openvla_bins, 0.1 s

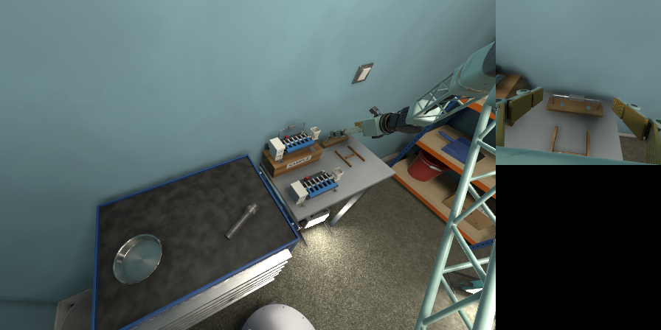R 544 -202 1059, -30 -7 95, 91 -33 26, 168. Camera 819, 0 -62 -78

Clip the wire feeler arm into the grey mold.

128 129 131 128 128 128 244
